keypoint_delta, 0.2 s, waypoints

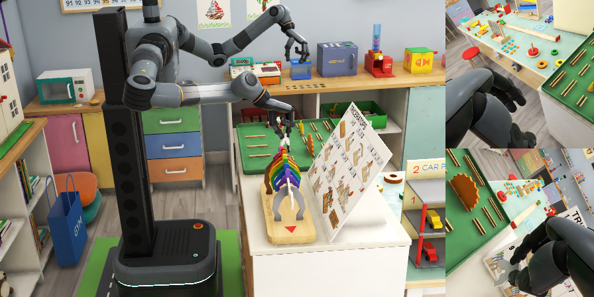R 177 648 1573, 17 95 -27, 96 -9 28, 0, tips 17 33 123, 24 55 125, 6 44 64, -14 42 56. L 295 559 2235, -22 95 -24, -92 -12 36, 42, tips 17 -17 124, 26 -76 125, 6 -76 124, -13 -40 66. Base. Camera 814, -2 40 92, 100 6 0

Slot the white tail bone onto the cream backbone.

R499489482487500498488500492t503510497i499490496m500500500r500500500 L501500501494500500502501496t500500500i501500500m500500500r500500500 B500500500
